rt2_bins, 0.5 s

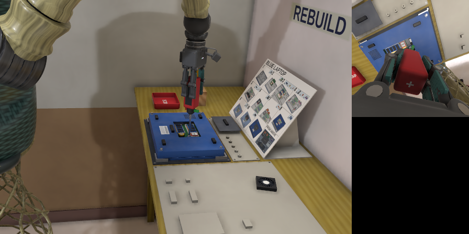R 628 -294 204, -1 -1 -100, -97 -25 1, 41. Camera -239 -1053 607, 66 63 -40, 71 -71 5

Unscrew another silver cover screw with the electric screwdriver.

0 128 128 133 128 128 128 183
